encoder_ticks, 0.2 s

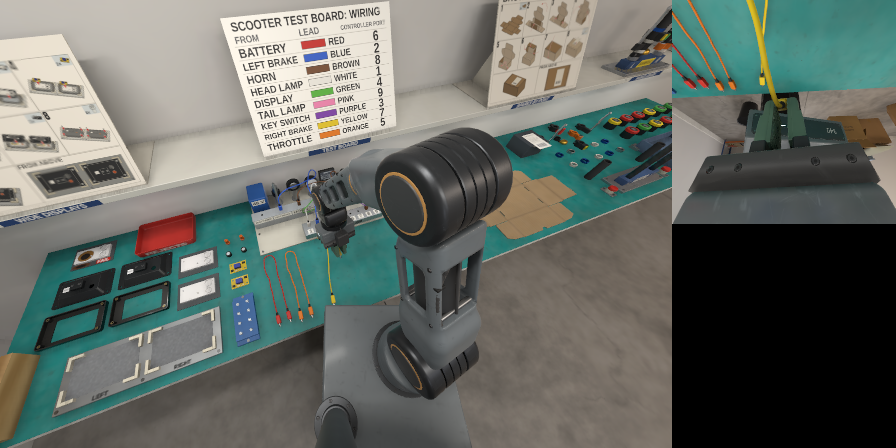R joints -30 18 124 1 54 0, 333 159 970, -24 -12 -96, 48 -88 -1, 12. Torso joints 543. Base. Head 0 55. Camera 12 166 1559, 57 0 -82, 0 -100 0
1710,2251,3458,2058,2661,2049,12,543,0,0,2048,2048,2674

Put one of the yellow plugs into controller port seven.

1803,2239,3465,2045,2519,1965,0,542,0,0,2048,2047,2673
